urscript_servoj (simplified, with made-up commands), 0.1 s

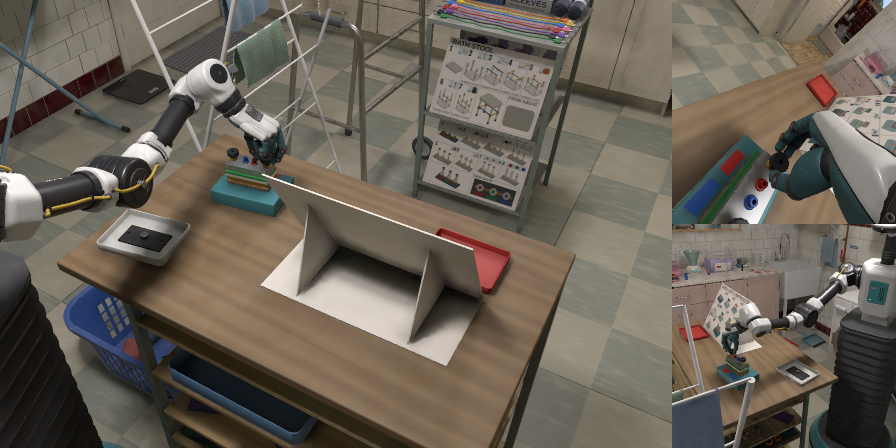R joints 58 13 45 -30 -95 77, 599 -463 131, 0 0 -100, -3 -100 0, 24, tips 15 27 124, 24 67 125, 7 66 125, -10 40 66, -22 39 59. Torso joints 360. Base. Camera -614 -804 993, 75 11 -65, 14 -99 -1
servoj([1.0150, 0.2255, 0.7870, -0.5192, -1.6630, 1.3384])
rq_move(192)
set_thumb([0.015, 0.027, 0.124])
set_index([0.024, 0.067, 0.125])
set_middle([0.007, 0.066, 0.125])
set_ring([-0.010, 0.040, 0.066])
set_little([-0.022, 0.039, 0.059])
set_torso([0.360])
set_base([0.000, 0.000, 0.0000])

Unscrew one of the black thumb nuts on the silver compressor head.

servoj([0.9025, 0.2584, 1.0050, -0.4195, -1.6030, 1.0676])
rq_move(238)
set_thumb([0.015, 0.034, 0.123])
set_index([0.024, 0.066, 0.125])
set_middle([0.006, 0.064, 0.124])
set_ring([-0.010, 0.040, 0.063])
set_little([-0.021, 0.039, 0.056])
set_base([0.000, 0.000, -0.0001])
